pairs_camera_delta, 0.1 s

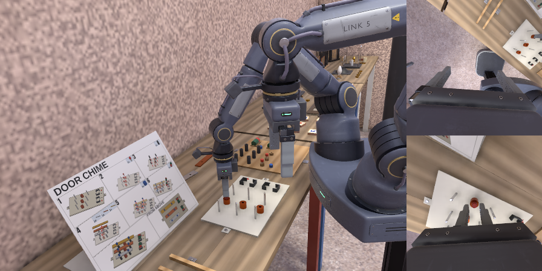R 77 189 1110, 9 92 38, 1 -38 93, 24. L 152 41 640, 9 92 38, 2 -38 92, 110. Base. Camera 651, -9 -92 -38

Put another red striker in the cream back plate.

R: position x=+3 y=-29 z=-4 | L: position x=+0 y=+0 z=+0 rotation rx=-0.1 ry=+0.0 rz=+0.0 | base forward=+0 left=+0 turn_left=+0.0
